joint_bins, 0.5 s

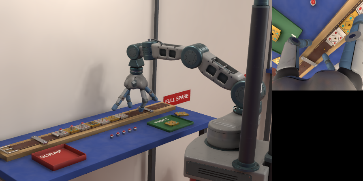R joints 101 -96 56 44 1 80 17, 554 -208 66, 0 0 -100, 92 -38 0, 55, tips 0 -37 157, 124 0 138, 0 37 157, -124 0 138. Torso joints 556. Base. Camera -378 1567 703, 45 -85 -27, -88 -47 2

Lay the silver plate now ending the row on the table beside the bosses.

87 150 138 117 128 129 130 87 128 128 128 128 128 128 128 128 128 128 128 128 128 128 128 128
